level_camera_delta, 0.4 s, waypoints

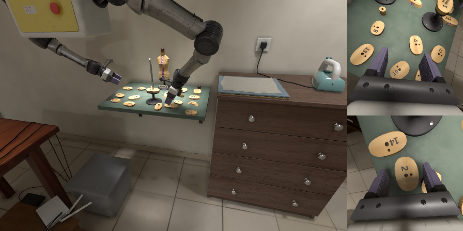R -37 471 984, -41 91 12, 28 0 96, 69. L -402 396 1165, 83 56 8, 11 0 -99, 67. Base. Camera 1340, -1 51 86, 100 3 0

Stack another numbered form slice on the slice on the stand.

R499528500500500500500 L500500500
